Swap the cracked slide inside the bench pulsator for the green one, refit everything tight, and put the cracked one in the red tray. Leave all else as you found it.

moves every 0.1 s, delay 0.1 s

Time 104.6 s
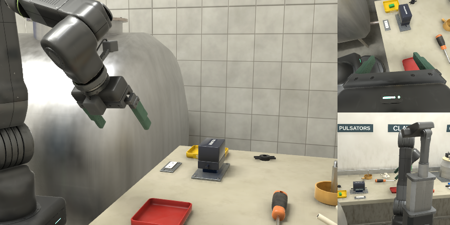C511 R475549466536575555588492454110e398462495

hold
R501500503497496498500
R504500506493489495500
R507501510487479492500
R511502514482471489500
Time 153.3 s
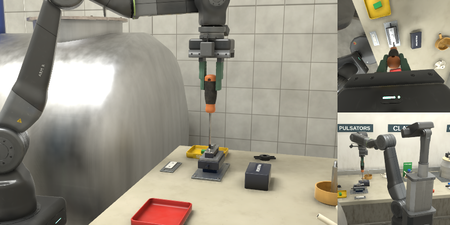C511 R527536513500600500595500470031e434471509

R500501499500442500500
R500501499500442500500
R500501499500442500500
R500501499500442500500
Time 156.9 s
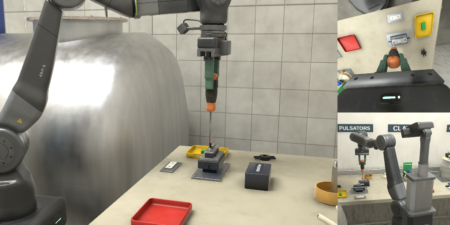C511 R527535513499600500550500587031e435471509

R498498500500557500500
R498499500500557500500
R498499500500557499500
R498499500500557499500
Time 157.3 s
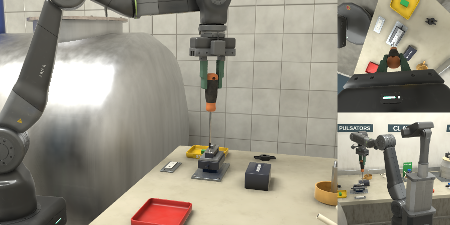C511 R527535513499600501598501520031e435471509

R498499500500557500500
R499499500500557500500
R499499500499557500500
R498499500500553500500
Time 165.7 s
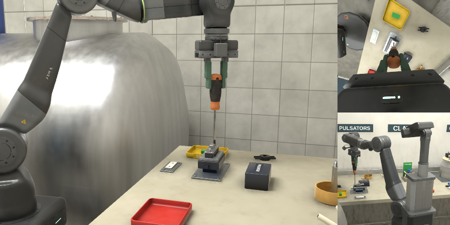C511 R532536529500600500590500543031e440474515

R499501500500443500500
R500501500500442500500
R500501500500442500500
R500501500500443500500
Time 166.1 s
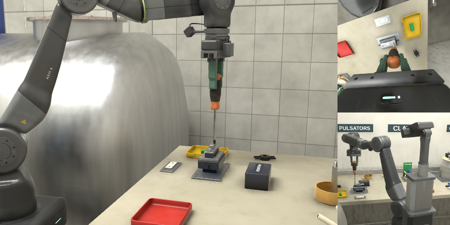C511 R532536529499600500527500596031e440475516

R499501500500443500500
R499501500500442500500
R499501500500442500500
R499501500500443500500
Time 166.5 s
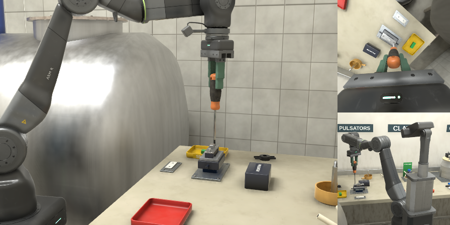C511 R532536529499600500454500589031e440475516

R499501500500443500500
R498501500500442500500
R498501500500442500500
R498501500501443500500
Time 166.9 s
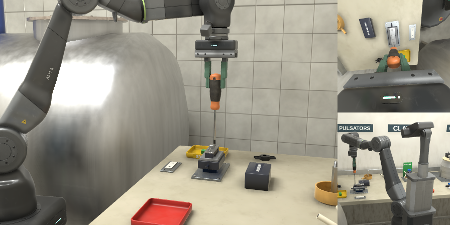C511 R532536529500600499403500523031e440475516

R499501500501443500500
R499501500500446500500
R499501500500466500500
R499501500501488500500
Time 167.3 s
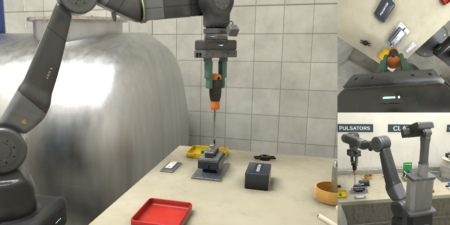C511 R531536529500600499415500447031e440474516

R499501500501498500500
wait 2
R499498500
R499496500501504500500
R499495500501524500500
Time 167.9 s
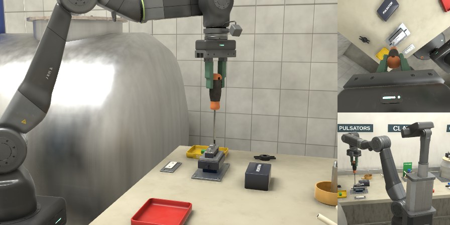C511 R531536529500600499417500444031e440474516

R499497500501545500500
R499499499500555500500
R499499499500556500500
R499499499500556500500
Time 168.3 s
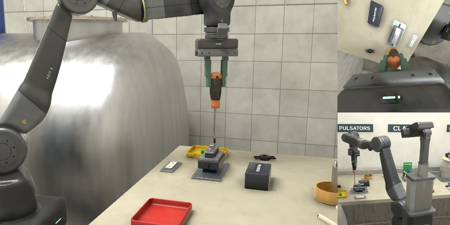C511 R532535529500600500400500496031e440474516

R499499499500557500500
R499499499500557500500
R499499499500557500500
R499499499500557500500
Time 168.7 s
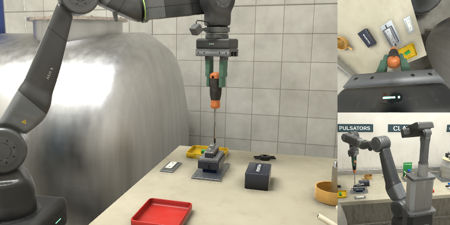C511 R532535529499600500431500573031e440475516

R499499499500557500500
R499499499501557500500
R499499499501557499500
R498498499500557500500
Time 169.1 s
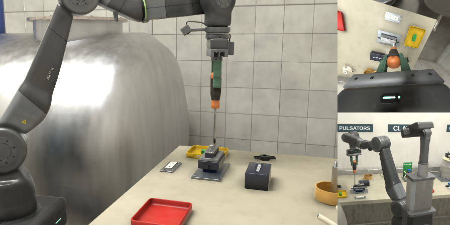C511 R532535529499600500510500600031e440475516

R498498499500557500500
R499499499500557500500
R498499499500557500500
R498499499500557500500
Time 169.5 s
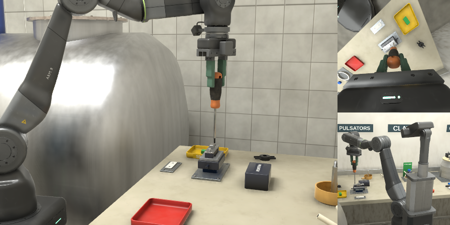C511 R532535529499600500587500549031e440474515

R498499499500557499500
R498499499500557499500
R498499500501557500500
R499499500501557500500
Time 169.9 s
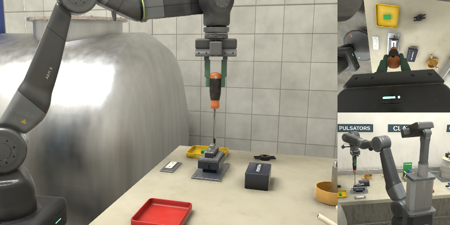C511 R531535529500600500597500476031e439474515

R499499499500553500500
R499501499500534500500
R499504500500509499500
R499503500500478499500
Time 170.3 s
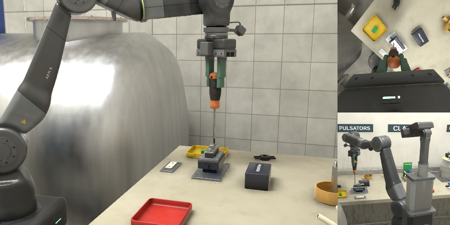C511 R531536529500600501558501419031e439474515

R499501500500454500500
R499501500500444500500
R499501499500443500500
R500501499500442500500
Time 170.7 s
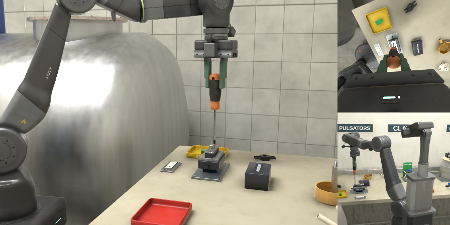C511 R531536529501600500592500460031e439474515

R500501500500442501500
R500501500500442500500
R499501500500442500500
R499501500500442500500
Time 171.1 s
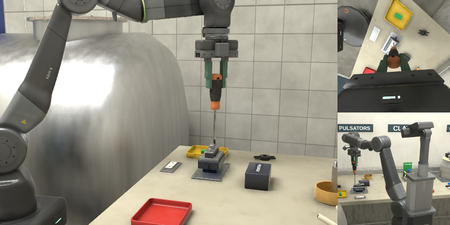C511 R532536529500600500590500543031e440474515

R499501500500442500500
R499501500500442500500
R500501500500442500500
R500501500500442500500
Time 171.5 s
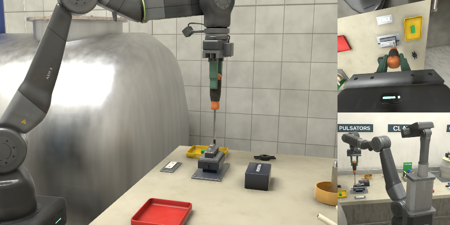C511 R532536529500600500527500596031e440474516

R499501500500442500500
R499501500500442500500
R499501500500442500500
R499501500500442500500
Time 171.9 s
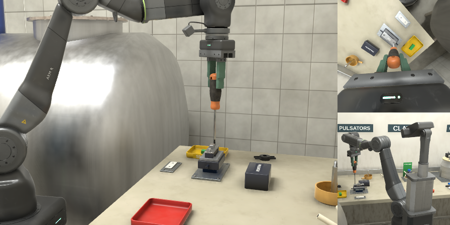C511 R532536529499600500436500577031e440475516

R498501500500442499500
R498501500500442499500
R499501500500442500500
R499501500500442500500
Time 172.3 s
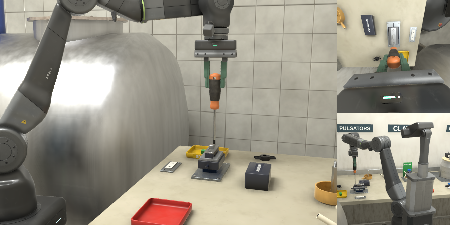C511 R531536529500600499401500513031e440474516

R499501500500446500500
R499501500501465500500
hold
hold
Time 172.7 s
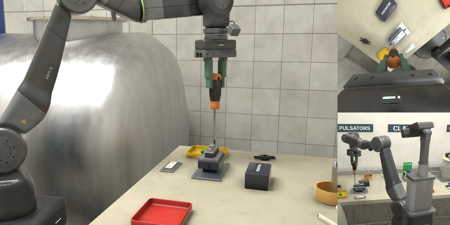C511 R531536529500600499416500445031e439474516

hold
R499498500
R499496500500503500500
R499495500501523500500
R499497500501545500500
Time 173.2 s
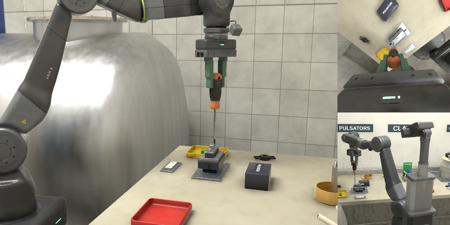C511 R532535529500600499414500449031e440474516

R499499499500555500500
R499499500500557500500
R499499500500557500500
R499499499500557500500
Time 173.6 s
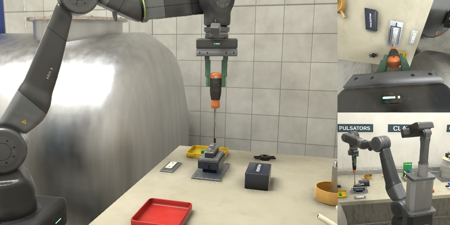C511 R532535529500600500401500517031e440474516

R499499499500557500500
R499499499500557500500
R499499499500557500500
R499499499501557500500
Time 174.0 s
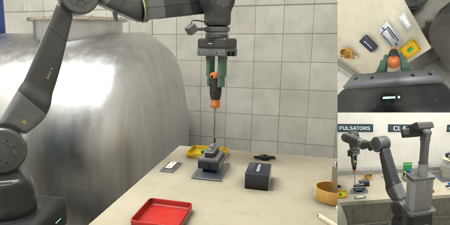C511 R532535529499600500448500586031e440475516

R499499499501557500500
R499499498500557500500
R499499498500557500500
R498499499500557500500
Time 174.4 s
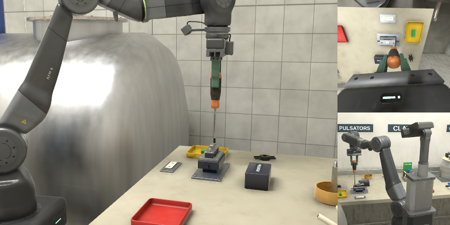C511 R532535529499600500541500591031e440475516

R498498499500557500500
R498498499500557499500
R499499499500557499500
R498499500500557500500
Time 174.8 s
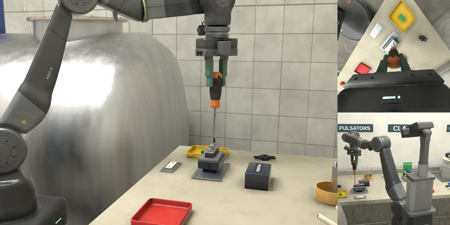C511 R532535529500600501592500539031e440474515

R498499500501557500500
R498499500501557500500
R498499499500557500500
R499499499500553500500
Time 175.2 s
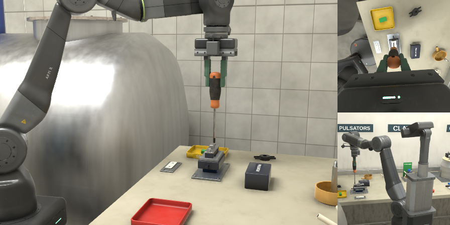C511 R531535529500600501585501447031e439474515

R499502500500533500500
R499504500500508499500
R499503499500478500500
R499501499500455500500
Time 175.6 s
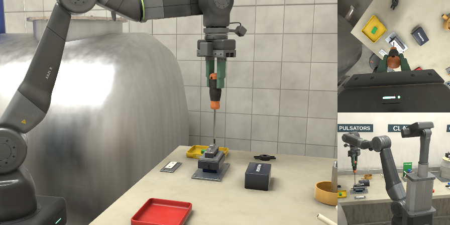C511 R531536529501600500562500422031e439474515

R499501499500445500500
R499501500500443500500
R500501500500442500500
R500501500500442500500
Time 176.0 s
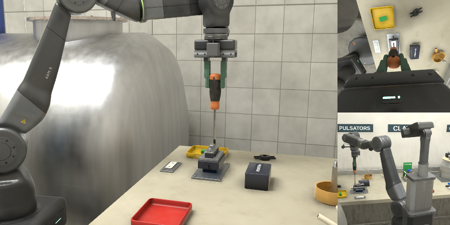C511 R531536529500600500600500490031e440474515

R500501500500442500500
R499501500500442500500
R499501500500442500500
R499501500500442500500
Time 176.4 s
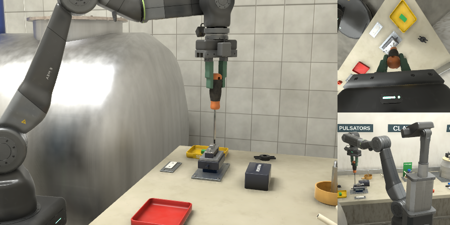C511 R532536529500600500573500569031e440474516

R500501500500442500500
R500501500500442500500
R499501500500442500500
R499501500500442500500
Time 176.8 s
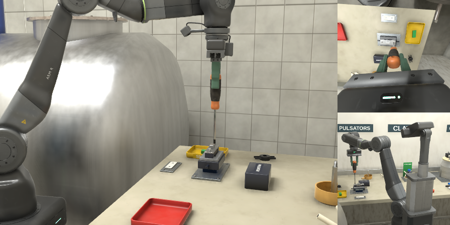C511 R532536529499600500506500600031e440475516

R499501500500442500500
R499501500500442500500
R499501500500442500500
R499501500500442500500
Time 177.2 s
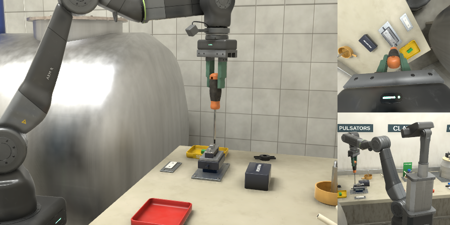C511 R532536529499600499422500562031e440475516

R499501500500442500500
R498501500500442500500
R498501500501442500500
R498501500501446500500
